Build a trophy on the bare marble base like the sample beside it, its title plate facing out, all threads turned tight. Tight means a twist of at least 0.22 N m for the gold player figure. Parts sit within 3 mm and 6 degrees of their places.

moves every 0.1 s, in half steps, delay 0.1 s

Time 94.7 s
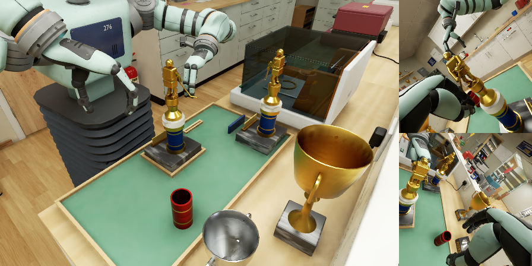C537 R466550334502600501600498500052t513507604i517571605m503571605e373534331 L496573387482593469521534592000t512466604i518458605m503460605e522560491

L503494455536502495500
L494494457536502492500
L488496460536502489500
L481496461536502486500
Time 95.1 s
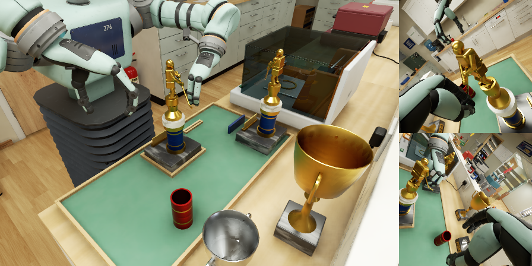C537 R465550334502600501600498500052t513507604i517571605m503571605e373534331 L498572377484599497523507597000t512466604i518458605m503460605e518547472

L472496460535502485500
L462498464532502482500
L451498472529502479500
L437498484523504474500
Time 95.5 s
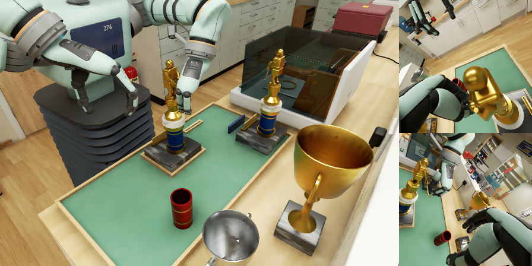C537 R465550334502600501600498500052t513507604i517571605m503571605e373534331 L493573369494597524524478594000t512465604i518458605m503460605e505537452

L428498497512504471500i499503499
R500496506 L429496520494504473500t501497499m500501500
L437496540478504482500t502485494i499511496m501504498
L455498551469504490500t505472485i498520490m501509495
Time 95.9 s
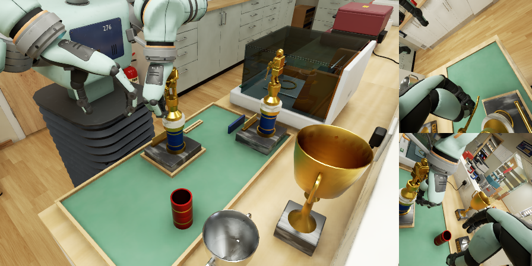C537 R465550334502600501600498500052t513507604i517571605m503571605e374534331 L479573368514593533521465591000t512465604i518458605m503460605e497530446

L471498555465504497500t506464477i496526484m501512492
L484498554462504502500t506470481i496521487m501510493
L494496551461504505500t505477487i497516491m501509495
L503498548464504508500t507470479i497520487m501512493
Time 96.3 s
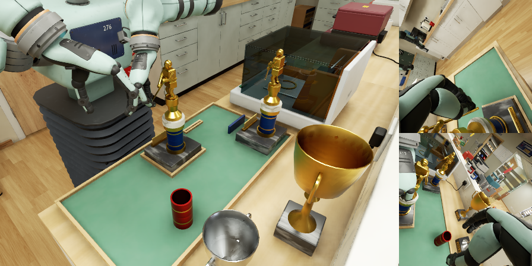C537 R465550334502600501600498500052t513507604i517571605m503571605e374534331 L472573378519598506522490597000t511459602i518463604m503460604e510530460

L507498547465504509500t506475485i498517490m502509495
L516500548465504512500t504483490i499513493m502508496
L524500545467504514500t502492495i499509496m501506497
L536498540467504517500t501500499i501503499m501503499
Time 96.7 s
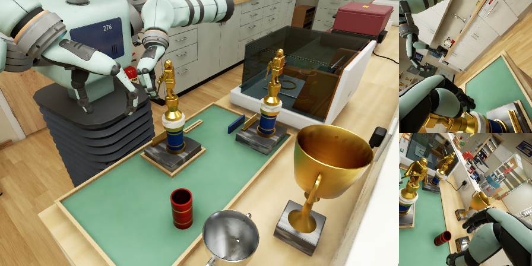C537 R465550334502600501600498500052t513507604i517571605m503571605e373534331 L473573387512597478525519595000t511456601i517462604m503460605e520541477

L545498535469504520500t500506501i503500500m501502500
L558500523479504524500t500505500i504499500
L569502508489506526500t498505500i502498501m500499500
L572500484504504523500
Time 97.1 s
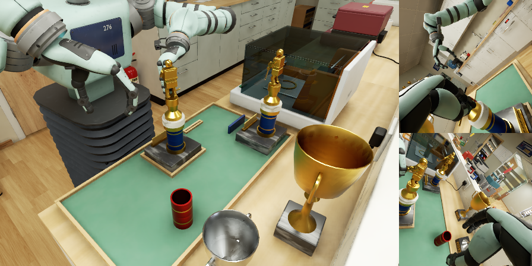C537 R465550334502600501600498500052t513507604i517571605m503571605e373534331 L483573393497590457523542588000t512460601i519461604m503461605e524554497

L563498468519504518500i502497501
L534494475515504511500
L509494492
Lt497504500i501497501
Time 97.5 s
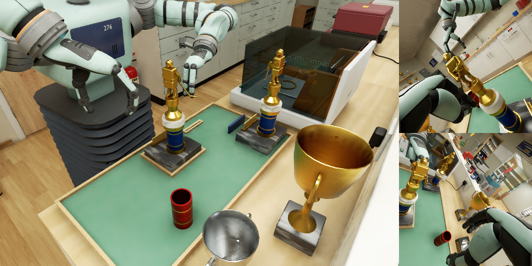C537 R466550334502600501600498500052t513507604i517571605m503571605e374534331 L495573389483592464520539590000t512460600i521461605m503461605e524551496

hold
hold
hold
L508498479517500501500
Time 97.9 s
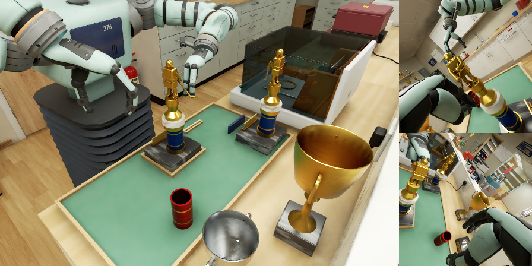C537 R465550334502600501600498500052t513507604i517571605m503571605e373534331 L495573389483592465520539590000t512461599i521460605m503461605e524550496

L518498457531502502500
L513496451537504499500
L504496453537504496500
L494494457536502492500
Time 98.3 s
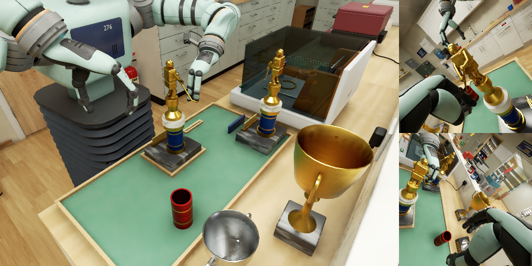C537 R466550334502600501600498500052t513507604i517571605m503571605e374534331 L498573382482597483522521595000t512461599i521459605m503461604e522545483

L487494458536502489500
L479496462536502486500
L472498463535502485500
L462498467532502482500
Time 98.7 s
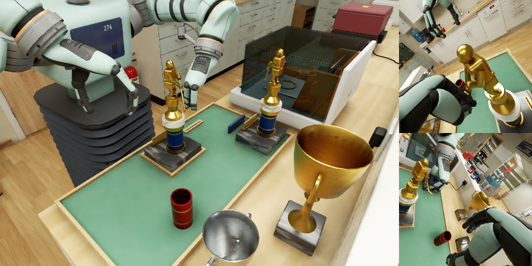C537 R465550334502600501600498500052t513507604i517571605m503571605e373534331 L496573373488599512525491597000t512461599i521459605m503461604e512535463

L451496472528502477500
L437496484521504473500
L428498497512504471500
L429498520494504476500e494464508
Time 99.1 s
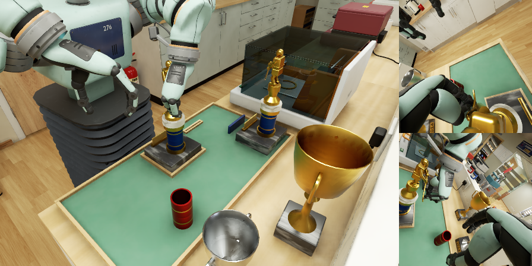C537 R465550334502600501600498500052t513507604i517571605m503571605e373534331 L486573367504594533523467591000t512461599i521459605m503461604e497528446

Re506508497 L438496542478504482500i501500500m500501500
L456496553468504488500t498497499i499505498m500503499
L473498554463504495500t501483493i497514494m501505497
L486498553462504502500t503472483i496520488m501509493
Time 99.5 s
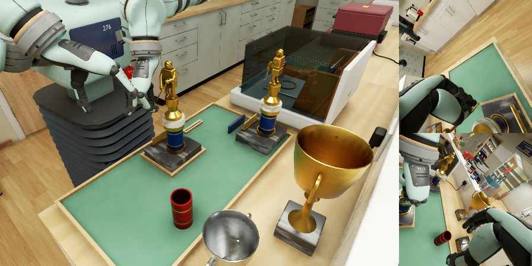C537 R465550334502600501600498500052t513507604i517571605m503571605e374535331 L473573373520596521521475595000t512461599i521460605m503461605e501520453

L494498551463504506500t505472482i497521487m502510492
L503498548464504508500t506474483i501523486m502514492
L509498549464504511500t505477486i500521487m501513493
L517498549465504512500t506478486i499520488
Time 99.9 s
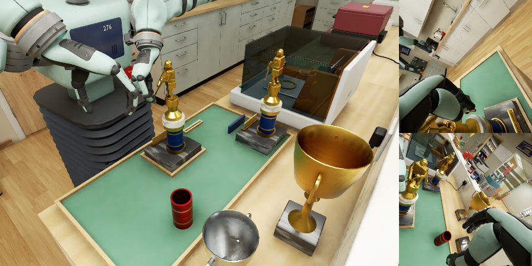C537 R465550334502600501600498500052t513507604i517571605m503571605e374535331 L472573383517598491524504597000t511454598i517464603m503460605e513522469

L524498545467504514500t506477484i499519487m502514491
L536500540468504518500i498519487
L546500534471504521500t506477484
L560500522479504524500
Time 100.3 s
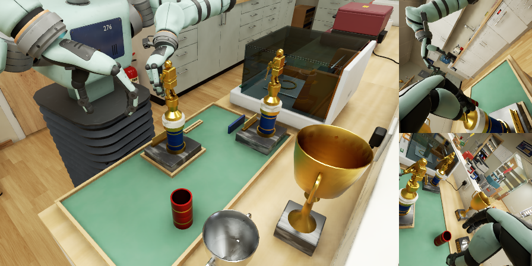C537 R465550334502600501600498500052t513507604i517571605m503571605e374535331 L477573391505594465525532591000t511454599i517465602m503460606e523535489

L570502507490506525500t505479487i499515489m501511492
L572500484506506522500t504486493i500511492m501508494
L564496461522502518500t502492498i500506495m500506496
L544492450531502510500t500500502i502501498m499503499
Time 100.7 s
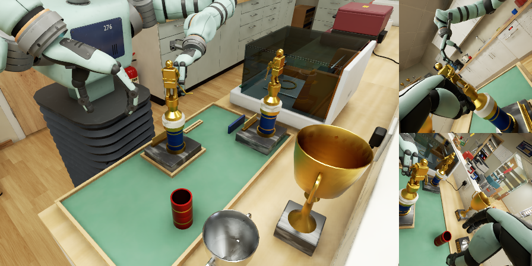C537 R466550335502600501600498500052t513507604i517571605m503571605e374535331 L491573392487590459522543588000t512453599i517465602m504460605e524536500

L524494452535504503500t500507504i503496501m499501500e486486418
L510496454537504499500t500509504i504496501m501500500e478478412
L500494455537504496500t500503501i500502500m501504499
L491494457537502494500t501492495i498507497m502506496
